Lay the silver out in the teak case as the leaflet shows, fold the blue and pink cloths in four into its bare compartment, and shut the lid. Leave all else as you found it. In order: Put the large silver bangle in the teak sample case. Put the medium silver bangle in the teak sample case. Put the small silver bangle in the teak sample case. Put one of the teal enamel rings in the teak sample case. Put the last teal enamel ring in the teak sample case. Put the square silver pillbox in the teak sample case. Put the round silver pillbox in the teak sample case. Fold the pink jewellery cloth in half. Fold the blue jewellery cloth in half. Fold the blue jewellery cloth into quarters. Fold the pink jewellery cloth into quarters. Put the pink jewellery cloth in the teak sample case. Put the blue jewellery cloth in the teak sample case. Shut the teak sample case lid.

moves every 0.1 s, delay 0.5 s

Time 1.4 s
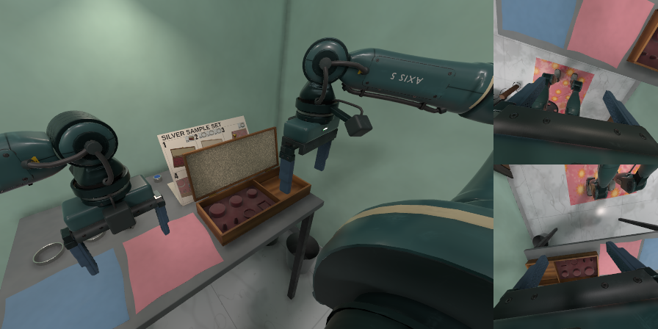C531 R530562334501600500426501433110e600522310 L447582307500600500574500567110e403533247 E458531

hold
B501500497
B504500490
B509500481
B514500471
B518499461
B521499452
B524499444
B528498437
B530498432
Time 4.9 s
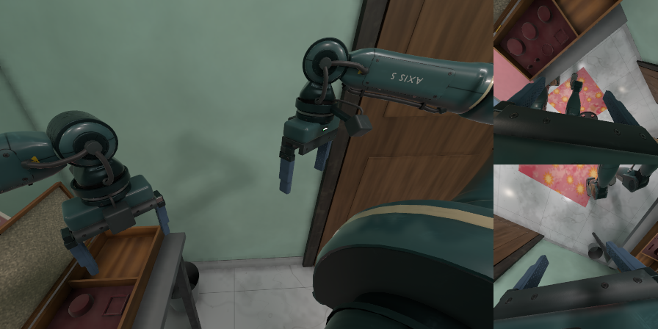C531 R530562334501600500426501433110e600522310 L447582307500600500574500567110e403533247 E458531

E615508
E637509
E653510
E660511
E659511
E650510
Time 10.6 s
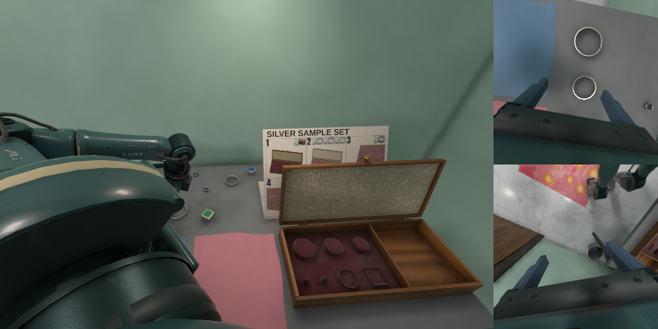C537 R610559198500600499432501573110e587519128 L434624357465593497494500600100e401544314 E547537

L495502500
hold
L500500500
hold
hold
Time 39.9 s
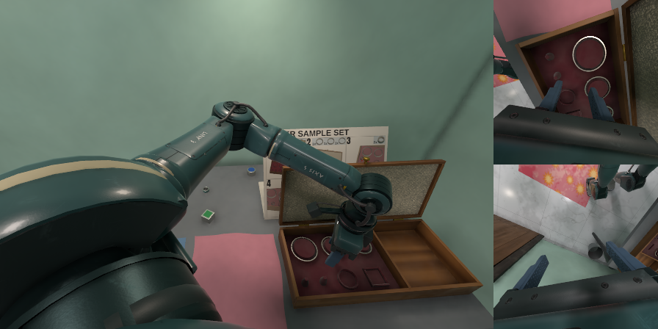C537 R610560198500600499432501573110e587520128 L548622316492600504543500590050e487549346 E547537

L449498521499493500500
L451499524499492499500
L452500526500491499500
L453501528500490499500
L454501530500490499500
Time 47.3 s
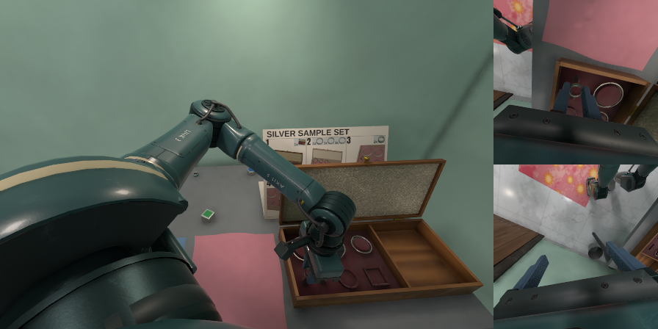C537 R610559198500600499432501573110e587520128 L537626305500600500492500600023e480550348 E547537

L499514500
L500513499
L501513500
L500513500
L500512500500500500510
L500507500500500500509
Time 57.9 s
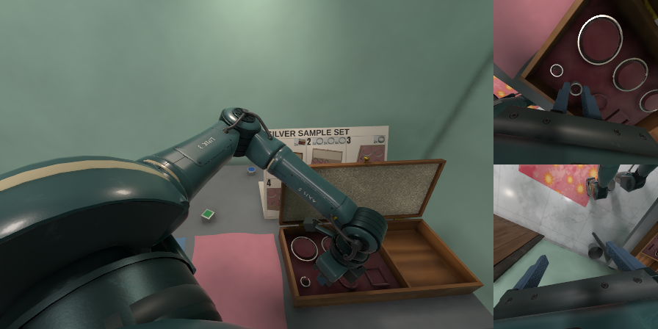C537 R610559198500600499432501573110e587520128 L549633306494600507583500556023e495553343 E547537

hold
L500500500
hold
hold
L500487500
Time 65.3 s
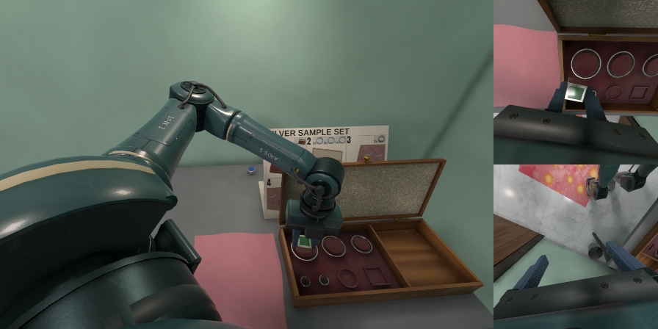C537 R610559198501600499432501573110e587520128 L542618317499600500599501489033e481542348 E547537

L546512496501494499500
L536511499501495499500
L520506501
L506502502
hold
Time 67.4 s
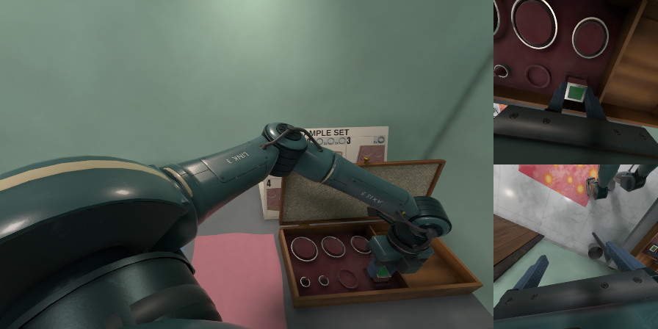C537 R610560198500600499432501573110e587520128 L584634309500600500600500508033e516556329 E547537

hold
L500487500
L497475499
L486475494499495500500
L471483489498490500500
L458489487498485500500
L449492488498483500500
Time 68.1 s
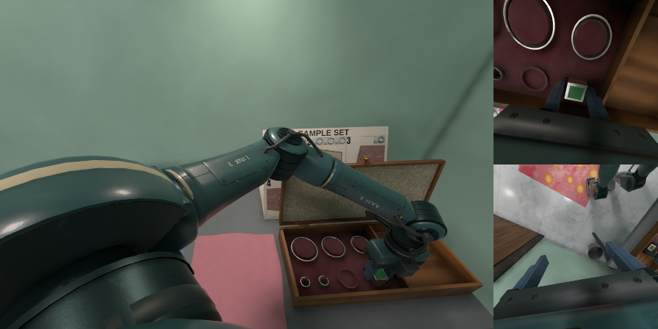C537 R610560198500600499432501573110e587520128 L584636309500600500600500508042e516555329 E547537

L445493493497482500500e459491523
L444494499497481500522e454490522
L444495506497481500500
L445495512497481499500
L447495518497482499500
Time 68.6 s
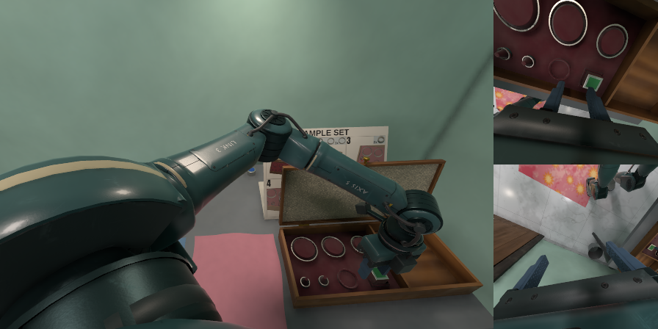C537 R610560198500600499432501573110e587520128 L573626305501600498598500521042e508550336 E547537

L449496522498482499500
L451497526498482499500
L452497529498481499500
L455497532498482499500
L457498535498482499500
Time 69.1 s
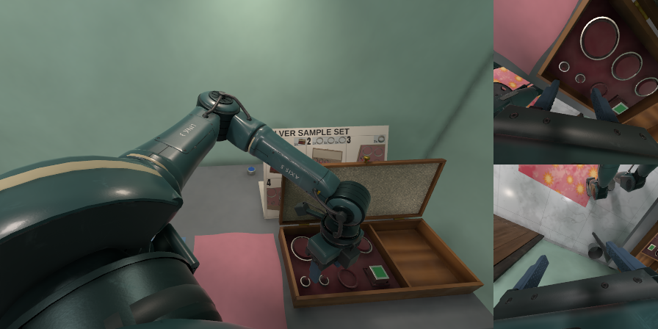C537 R610559198500600500432501573110e587520128 L543622306504600494585499553064e481545348 E547537

L460498538499482499500
L462499540499482499500
L464499543499482498500
L466500545499482498500
L469500547500482498500
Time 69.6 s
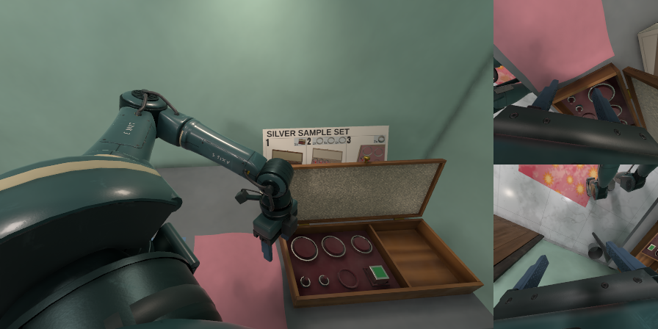C537 R610559198500600499432501573110e587520128 L515620322511599492559500580064e436545343 E547537

L471501549500481498500
L475501551500481498500
L478502553500482498500
L482503554500482498500
L487503555501482498500
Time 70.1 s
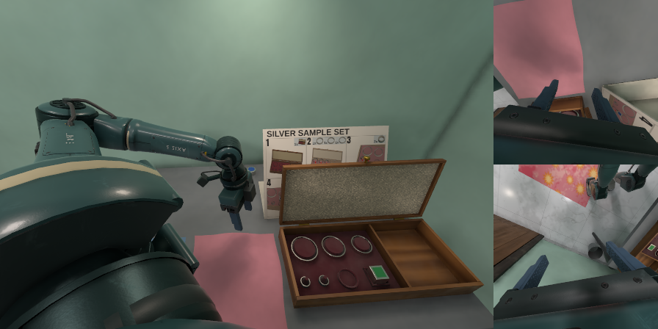C537 R610559198500600499432501573110e588520128 L495620345517598495529500596064e415545330 E547537

L494504556501482498500
L500506557501482498500
Re500500499 L509507556502482498500e533498524
L518507553502482498500
L529507549502481498500
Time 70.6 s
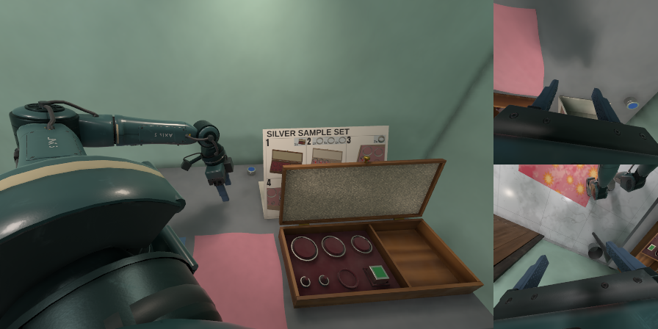C537 R610559198500600499432501573110e587520128 L482620373522598500494501600064e414545330 E547537

L536511541502482498500
L536510530502486498500
L530509518502490499500
L518506509501494499500
hold
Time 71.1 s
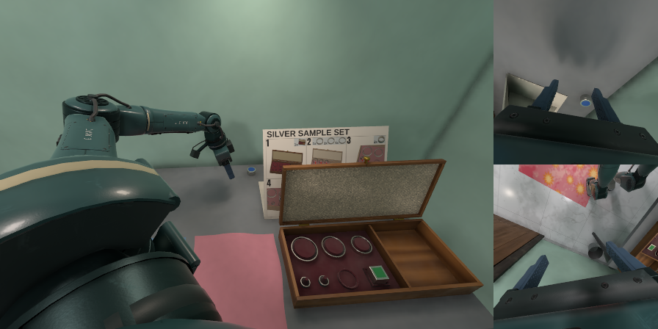C537 R610559198500600499432501573110e588520128 L486624403525596510461501592064e433545342 E547537

hold
hold
hold
L503509505
L505517509
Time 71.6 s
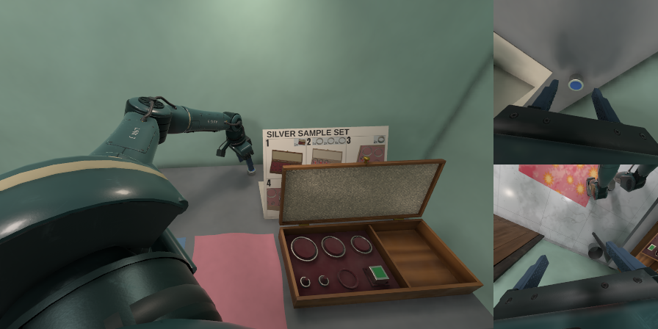C537 R610559198500600499432501573110e587520128 L499628414525596516443501583064e448549347 E547537

L507520508501500501500
L508519506
L509518504500500500500
L509516503
L506511502
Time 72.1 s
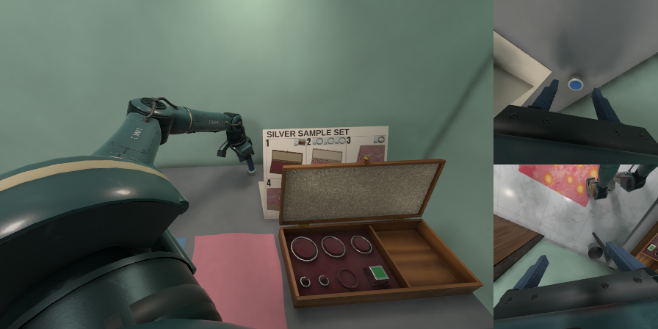C537 R610559198500600499432501573110e588520128 L500631416525595516444501583064e452551348 E547537

hold
hold
L500499500500500500465
hold
L500500500
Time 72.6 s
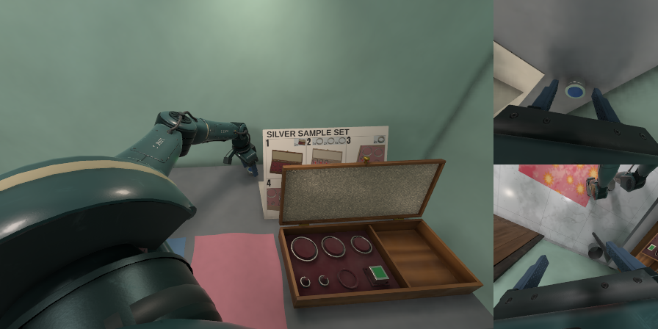C537 R610559198500600499432501573110e587520128 L505640418524596516444500583064e462558347 E547537

hold
hold
hold
hold
hold
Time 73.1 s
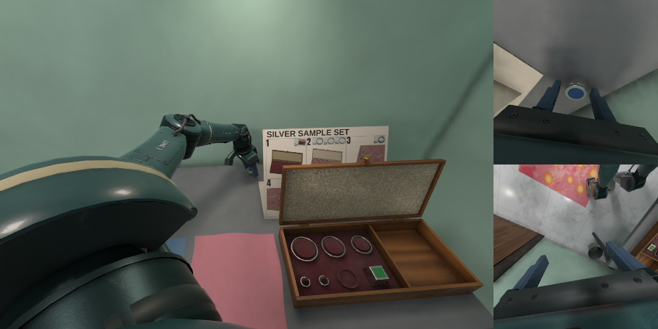C537 R610559198500600499432501573110e588520128 L505640419524596517444500583046e462558348 E547537

L494489498500500500490
L488477496
L484470495
L483470493e470478497
Re498497500 L479470486e463477493
L477472476
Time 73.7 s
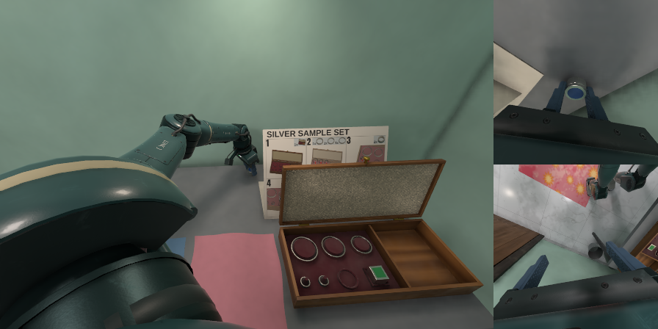C537 R610559198500600499432501573110e587520128 L504639418524596517444500583037e460557348 E547537

L480474465
L487476456
L496479451
L502481449
L507484448
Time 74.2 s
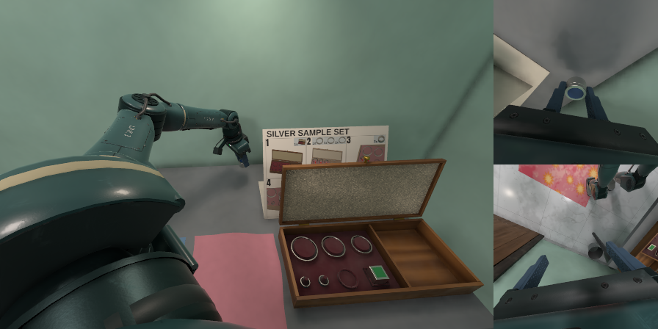C537 R610559198500600499432501573110e587519128 L494623411524595517443499582036e440545345 E547537

L511487448
L515489448
L518490449
L520492449
L521494451
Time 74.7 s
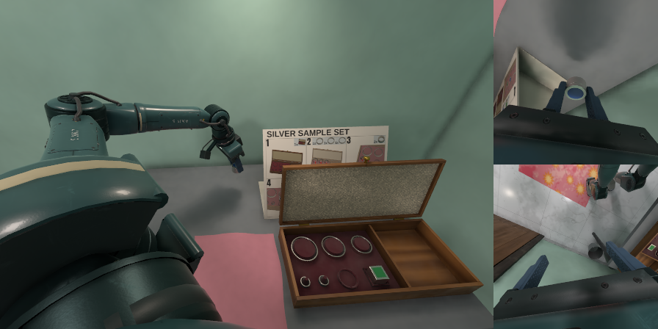C537 R610559198500600499432501573110e587519128 L492612386524595517443499582036e419544334 E547537

L524496451499499500500
L525497452499497500500
L527498453499494500500e529493519
Re499498499 L528499454500491500500e540489524
L531501455500488500500
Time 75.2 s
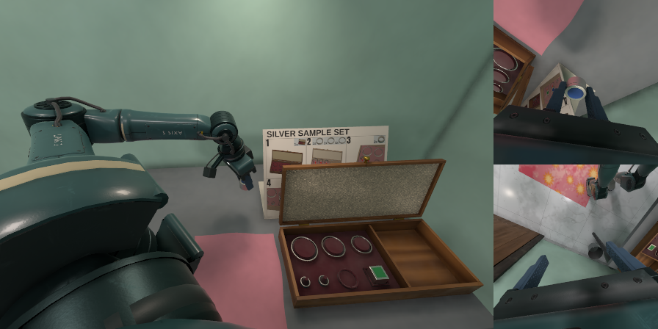C537 R610559198500600499432501573110e587519128 L502607358524595518443499582036e417544332 E547537

L532502458500487500500
L534503459499487500500
L536505460499487500500e577494514
L538508464500487500500
L541511468500487500500
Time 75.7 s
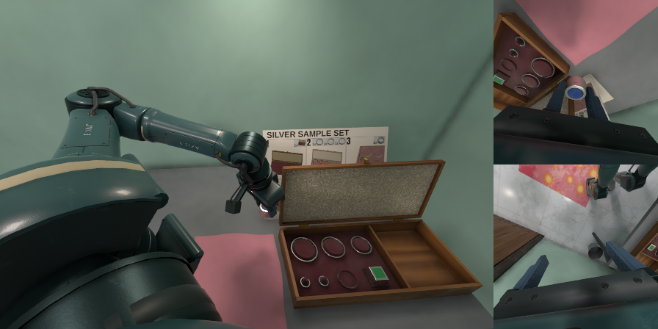C537 R610560198500600499432501573110e587519128 L515607336522595520435499576036e429542340 E547537

L544514473499487500500
L545516478500487500500e562511487
L546520485500491499500e554511483
L546522493500495499500
L540520500
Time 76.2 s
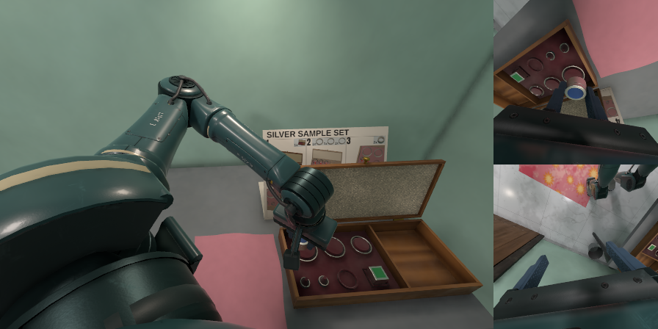C537 R610560198501600499432501573110e587519128 L537610313516596525417499556036e475540348 E547537

L530517505
L517510505500500499500
hold
hold
hold
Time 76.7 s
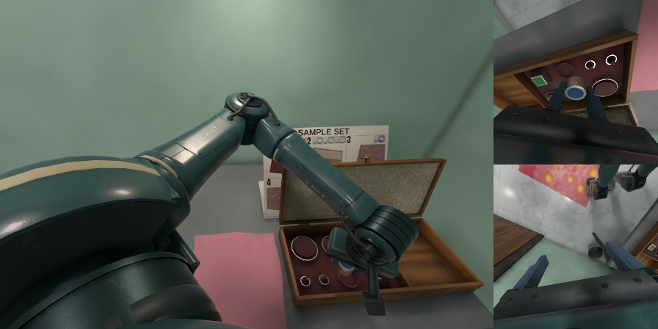C537 R610559198501600499432501573110e587519128 L561620307512596527410499543036e502546340 E547537

hold
L500509501
L500517501499500500500
L499519501
L499516501499500500500
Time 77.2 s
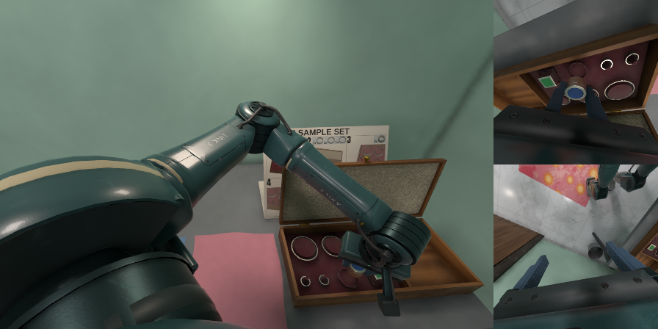C537 R610559198500600499432501573110e587519128 L565622308513596527410500543036e504548339 E547537

L500514500
L500512500
L500511500
L500510500500500500510
L500506500
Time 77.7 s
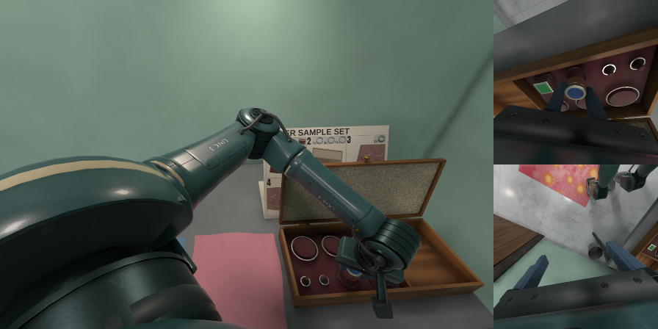C537 R610559198500600499432501573110e587519128 L565630308512596526410500543036e504552338 E547537

hold
hold
hold
hold
hold
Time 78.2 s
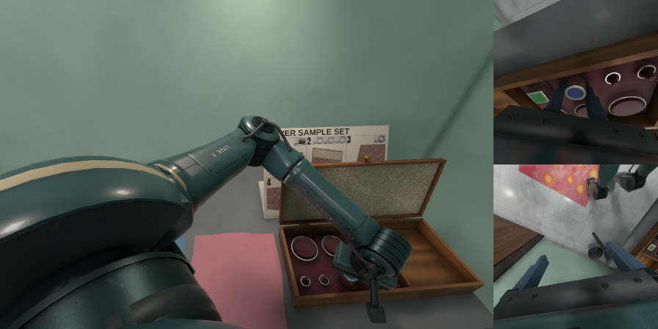C537 R610559198500600499432501573110e587519128 L565635308512596525410500543036e504555338 E547537

hold
L500487500
L499473500500499501500
L495464502499495501500e494478506
L489461505497490501500e489476508
L482459508496485502500
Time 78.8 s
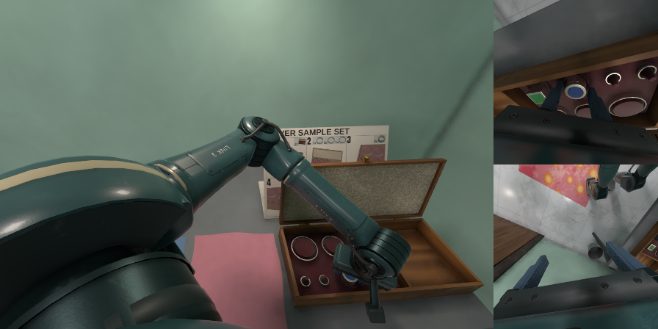C537 R610559198500600499432501573110e587519128 L565635309512596525410500543046e504555338 E547537

L476458511495482502500
L473458513495481502500
L470461514495481502500
L468463514495481501500
L467464515495481500500
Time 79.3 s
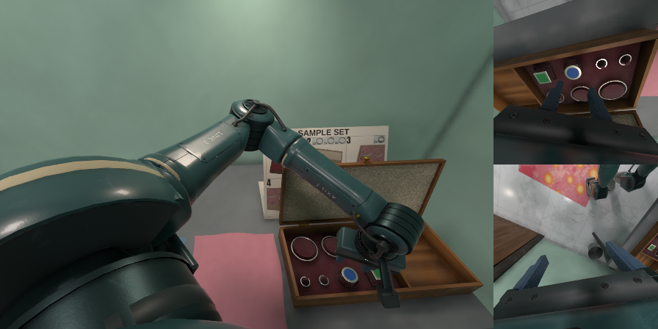C537 R610559198500600499432501573110e587519128 L561617310508597523405500530046e499545341 E547537

L467465516495481500500
L466466516494481501500
L466467517494482500500
L465468517495481499500e454490499
L465468517495481499500
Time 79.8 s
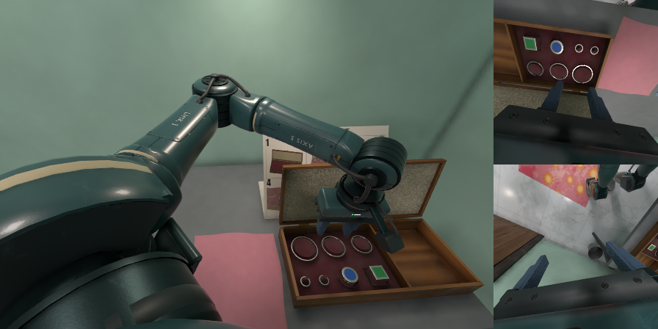C537 R610559198500600499432501573110e587519128 L546597317501599516400501499046e485538346 E547537

L465469517495482499500
L470473515496484499500
L477478512497487499500
L487487507498492500500
hold
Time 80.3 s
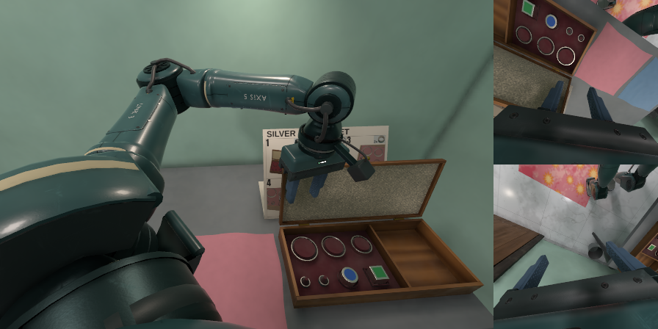C537 R610559198500600499432501573110e587519128 L526578326499600504408501462046e456532348 E547537

L500500500
hold
B500500501
B499501506
B498502514
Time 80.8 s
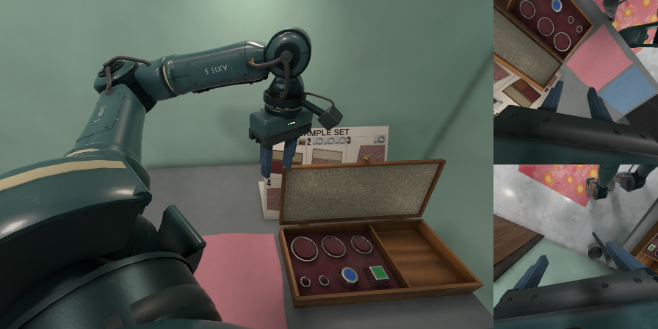C537 R610559198500600499432501573110e587519128 L515568331500600499417500445046e444532345 E547537

B497503525
B496504535
B494505545
B493506554
B492507561
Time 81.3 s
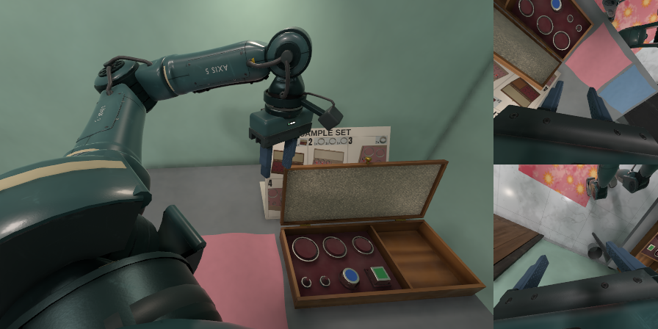C537 R610560198500600499432501573110e587519128 L515568331500600499417499445046e444531345 E547537

B491508567
B491508573
B490508576
L500500500 B490509580
B490509580
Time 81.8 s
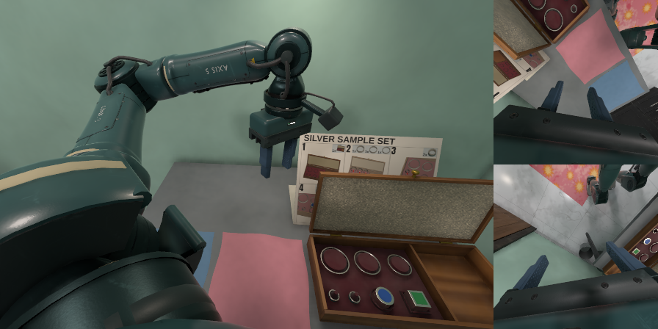C537 R610559198500600499432501573110e587519128 L515568331500600499417499445046e444532345 E547537

B490509579
B490508577
B490508575
B491508570
B492507564
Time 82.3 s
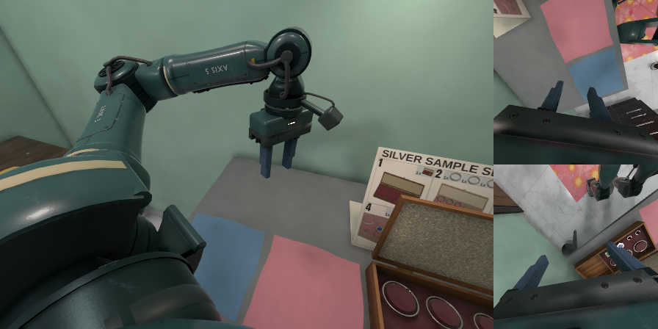C537 R610559198500600499432501573110e587519128 L515568331500600499417500445046e444532345 E547537

B493506557
B494505548
B495505540
B496504530
B498502519
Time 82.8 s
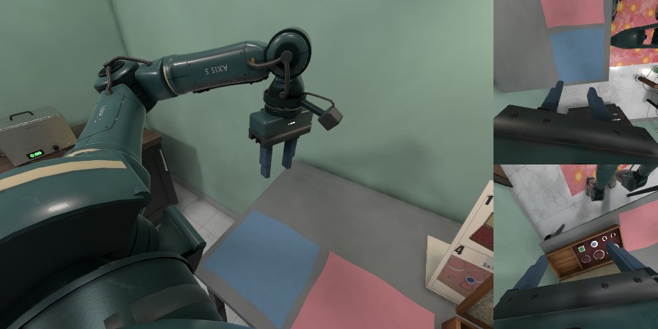C537 R610559198500600499432501573110e587519128 L515568331500600499417500445046e444532345 E547537

B499501509
hold
hold
hold
hold
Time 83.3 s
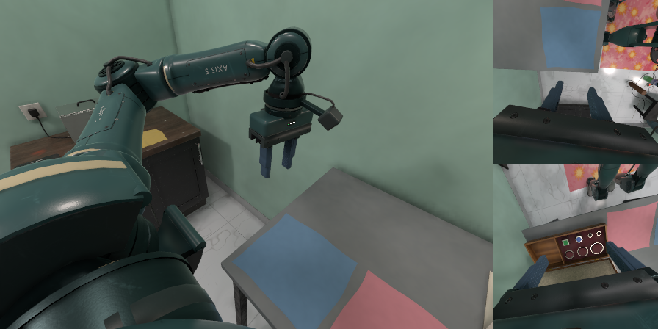C537 R610559198501600499432501573110e587519128 L515568331500600499417500445046e445532345 E547537

E496500
E476500
E445500
E410500
E382500
E367500
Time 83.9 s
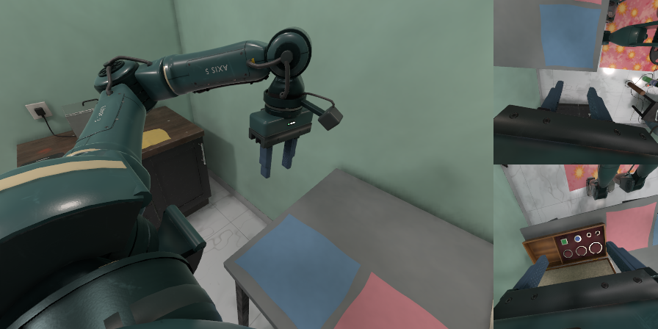C537 R610559198500600499432501573110e587519128 L515568331500600499417499445046e444532345 E547537

E364500
E377500
E404500
E441500
hold
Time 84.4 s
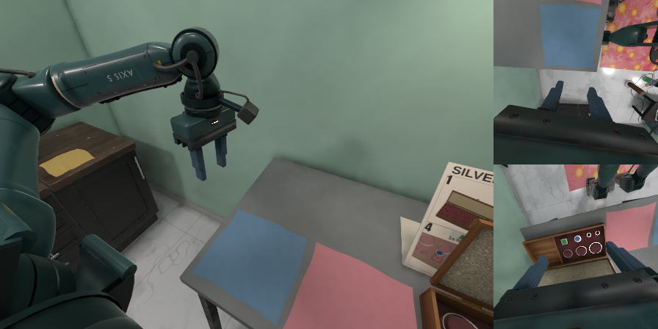C537 R611559250501600500406501535110e622519177 L466568326500600499450499413046e397532307 E521537

hold
hold
hold
hold
hold
